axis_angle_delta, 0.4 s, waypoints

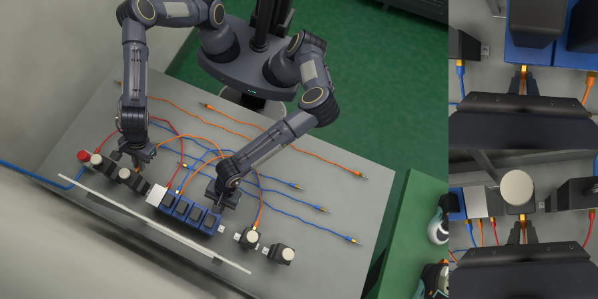R 679 -153 137, 36 0 -93, -1 -100 0, 13. L 683 146 48, 37 0 -93, 0 -100 0, 13. Base. Camera 813 226 1060, -32 -15 -94, -43 90 0

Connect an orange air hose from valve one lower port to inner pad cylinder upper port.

right position: 0.2 0.0 0.0; rotation: 0.08 -0.99 -0.14 2.0; gripper: 0.0
left position: 0.1 -0.1 0.0; rotation: -0.22 -0.95 0.24 1.8; gripper: 0.0
base: 0.1 0.0 0.0
